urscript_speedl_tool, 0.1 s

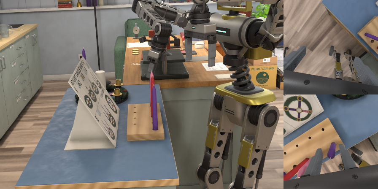R 20 467 1772, -29 95 9, 30 0 95, 38. L 177 303 1312, 0 100 0, -50 0 87, 110. Base. Camera 1507, -1 30 95, 100 4 0

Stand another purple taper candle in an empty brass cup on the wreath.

speedl(in_tool([-0.004, 0.001, 0.011, 0.00, 0.00, 0.00]), a=5) # right
rq_move(166) # right
speedl(in_tool([0.000, 0.000, 0.000, 0.00, 0.00, 0.00]), a=5) # left
rq_move(0) # left
set_base([0.000, 0.000, 0.00])
